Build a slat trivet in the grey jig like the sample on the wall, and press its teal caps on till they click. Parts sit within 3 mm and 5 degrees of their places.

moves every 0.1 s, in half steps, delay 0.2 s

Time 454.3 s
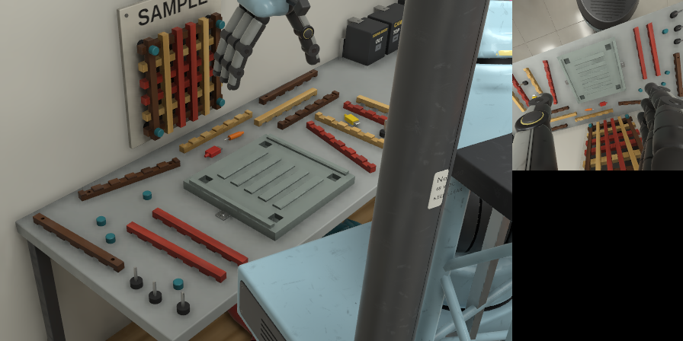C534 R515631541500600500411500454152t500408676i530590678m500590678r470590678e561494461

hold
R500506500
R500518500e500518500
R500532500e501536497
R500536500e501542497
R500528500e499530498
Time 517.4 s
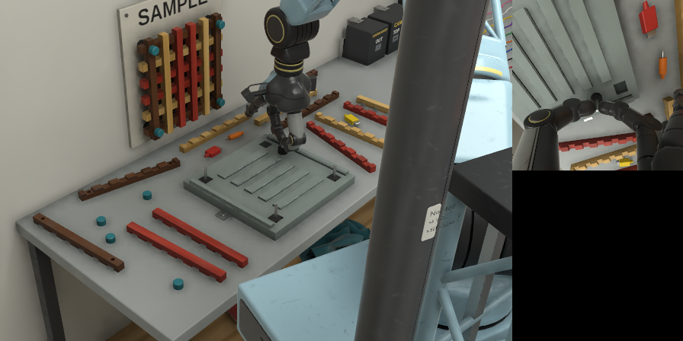C534 R524692571499600503461497592003t500485658i530624657m500511660r470624657e566536505

Ri500492506r500492506
Rt500504498i500492506r500492506
Ri500492506r500492506
R500498500i500492505r500492505
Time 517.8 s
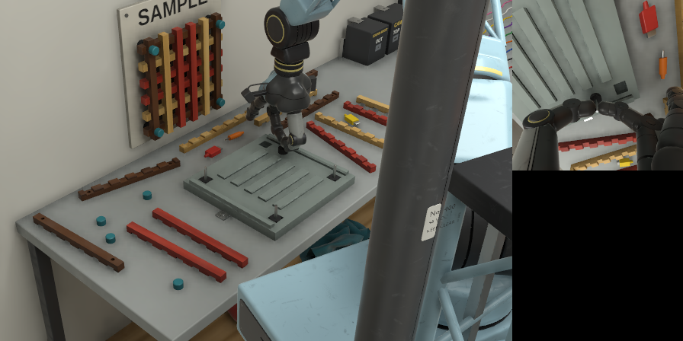C534 R524693571499600503461497592002t500485657i530616664m500510659r470616664e566536505

R500488500i500492505m500493497r500492505
R498476501i500492505r500492505
R492476507i500492505r500492505
R485482513502500499500i500492504r500492504
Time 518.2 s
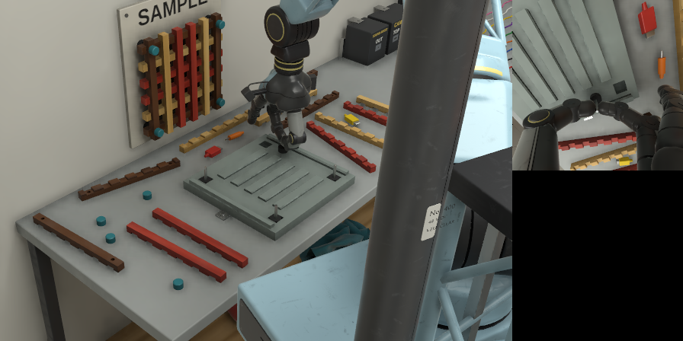C534 R524691571499600503461497592001t500485657i530607670m500510659r470607670e566536504

R468494528504500500500i500493503r500493503
R454500536506500499500
R458508531506500499500i500497502r500497502
R472510523
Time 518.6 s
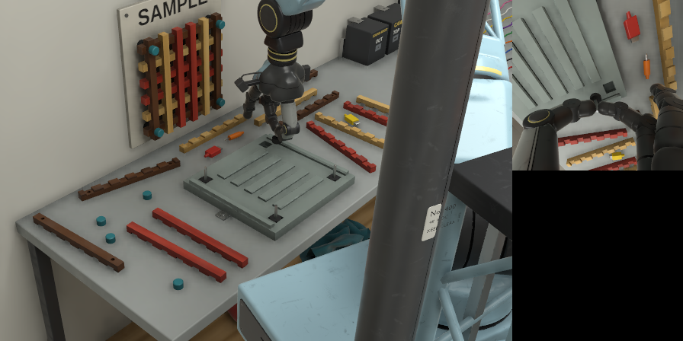C534 R520688575499600505462495592001t500485657i530597675m500510659r470597675e564535503

R488506511
hold
R500498500503500501500
hold
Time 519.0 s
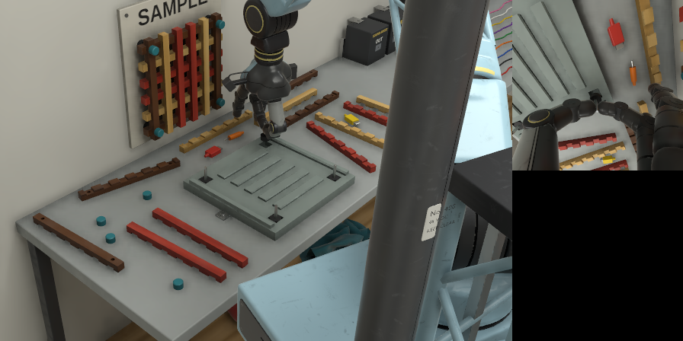C534 R515690579500600507462494592001t500485657i530595676m500510659r470595676e559539506

hold
R500502500
R500506500
R501508497501500502500
